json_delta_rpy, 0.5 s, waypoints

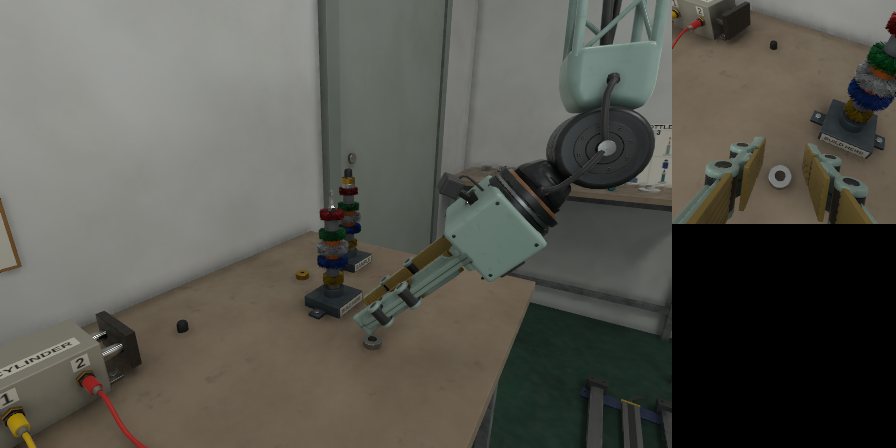R 497 -369 68, 68 22 -70, 31 -95 0, 46. Camera 266 49 351, 56 -77 -30, -81 -58 -2

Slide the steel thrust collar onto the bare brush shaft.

{"arm": {"position": {"x": 0.0, "y": -0.4, "z": -29.2}, "rotation": {"roll": 0.0, "pitch": 0.3, "yaw": 0.4}}}
